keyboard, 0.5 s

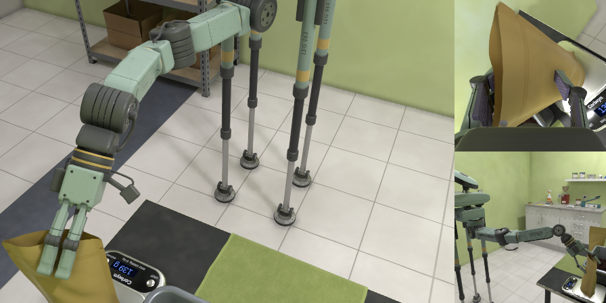R -254 577 391, -27 68 -68, -13 68 73, 74. Camera 1514, 0 67 74, 100 0 0

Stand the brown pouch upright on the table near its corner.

> r3 w10 x18
